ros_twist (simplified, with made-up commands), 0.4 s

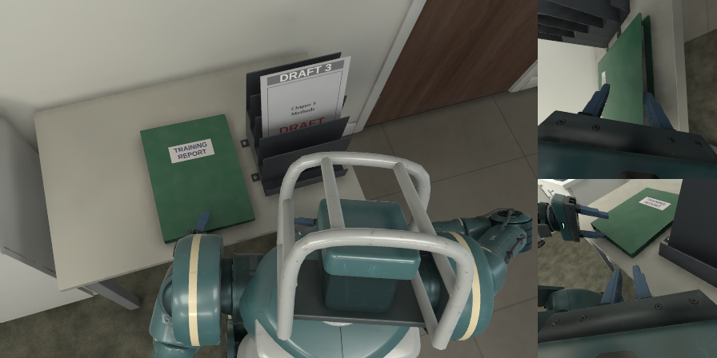R 255 19 82, 29 82 -50, 94 -33 -1, 20. L 269 243 51, 86 -20 -48, -45 16 -88, 60. Base. Camera -75 139 1235, 37 -5 -93, -2 -100 5

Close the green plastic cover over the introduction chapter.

right_twist: {linear: {x: 0.000, y: 0.000, z: 0.000}, angular: {x: 0.00, y: 0.00, z: 0.00}}
right_gripper: {position: 0.020}
left_twist: {linear: {x: -0.022, y: 0.005, z: 0.000}, angular: {x: 0.00, y: 0.00, z: -0.01}}
left_gripper: {position: 0.059}
cmd_vel: {linear: {x: 0.000, y: 0.000}, angular: {z: 0.000}}
